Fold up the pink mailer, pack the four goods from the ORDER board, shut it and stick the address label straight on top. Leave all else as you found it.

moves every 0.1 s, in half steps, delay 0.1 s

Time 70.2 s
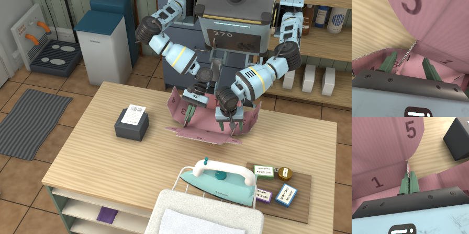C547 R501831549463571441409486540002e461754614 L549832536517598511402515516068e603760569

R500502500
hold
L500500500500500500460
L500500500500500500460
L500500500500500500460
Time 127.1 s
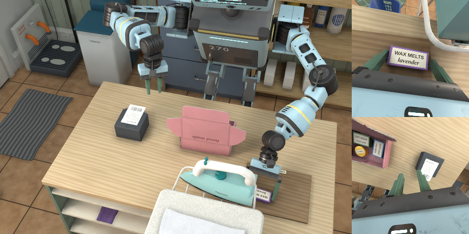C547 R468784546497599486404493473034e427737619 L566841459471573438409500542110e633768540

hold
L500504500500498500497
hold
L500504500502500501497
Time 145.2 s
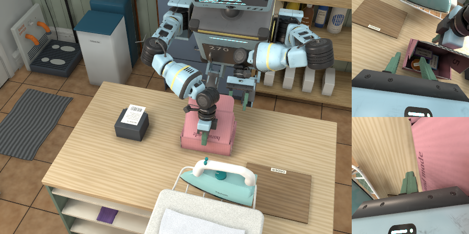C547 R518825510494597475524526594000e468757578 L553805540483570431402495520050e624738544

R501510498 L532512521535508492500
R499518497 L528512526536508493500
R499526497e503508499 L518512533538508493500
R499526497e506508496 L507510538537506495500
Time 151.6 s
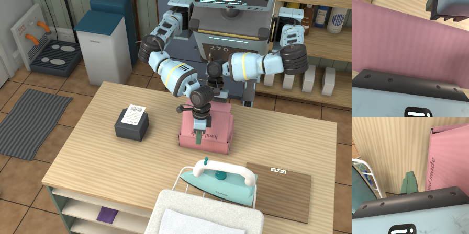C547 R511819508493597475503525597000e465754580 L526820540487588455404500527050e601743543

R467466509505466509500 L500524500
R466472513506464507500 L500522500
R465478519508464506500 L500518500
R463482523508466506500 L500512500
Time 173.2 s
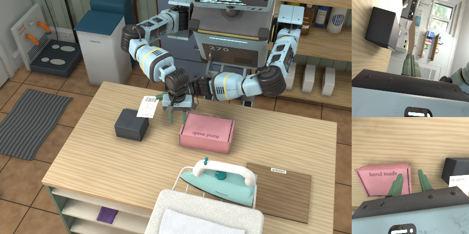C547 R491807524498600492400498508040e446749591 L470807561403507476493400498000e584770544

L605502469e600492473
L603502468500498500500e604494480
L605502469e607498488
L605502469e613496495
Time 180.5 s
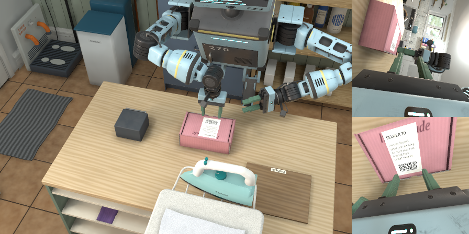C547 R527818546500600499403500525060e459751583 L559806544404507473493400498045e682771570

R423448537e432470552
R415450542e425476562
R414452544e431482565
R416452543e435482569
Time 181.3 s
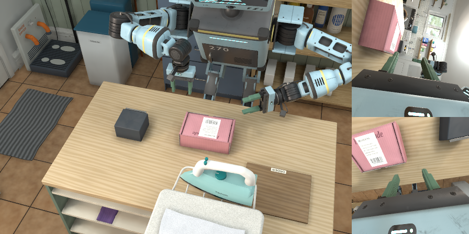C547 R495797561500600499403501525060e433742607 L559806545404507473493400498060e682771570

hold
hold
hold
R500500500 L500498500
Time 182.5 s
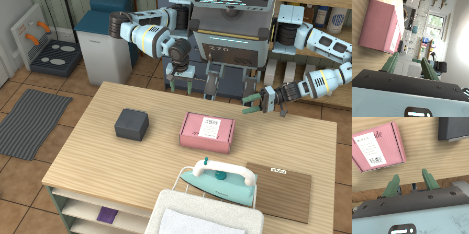C547 R496797560500600500403500525060e433742607 L559805544404507473493400498060e682771570

hold
hold
hold
hold
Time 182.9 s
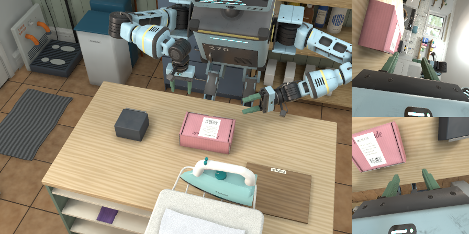C547 R496797560500600500403500525060e433742607 L559805544404507473493400498060e682771570

done
